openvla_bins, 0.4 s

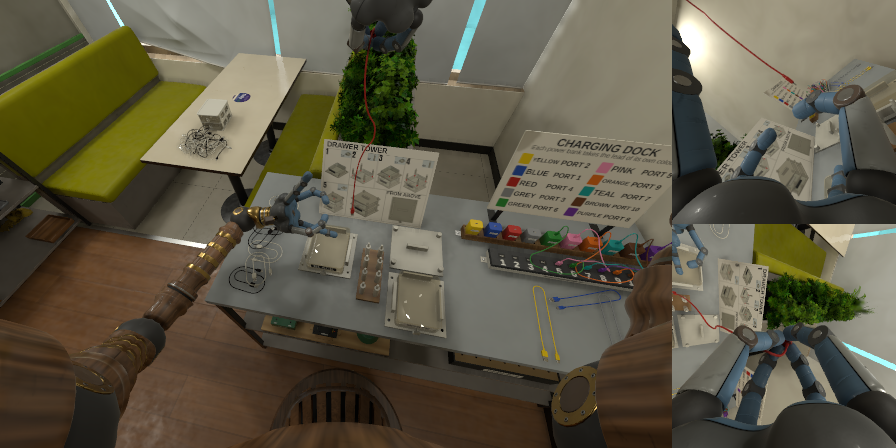R 68 -347 489, -4 -10 99, 67 -74 -4, 7, tips 0 -11 177, 15 -4 180, -2 15 178, -13 -1 178. L -24 -45 798, 97 -11 -21, -3 82 -57, 39, tips 0 29 163, 145 0 159, 0 -30 163, -146 0 158. Base. Head 0 54. Camera 885, 0 -58 -81

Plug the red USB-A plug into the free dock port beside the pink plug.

130 127 128 132 132 137 0 128 128 128 128 128 128 128 128 128 128 128 128 153 130 134 125 129 124 51 128 128 128 128 128 128 128 128 128 128 128 128 128 128 128 128 128
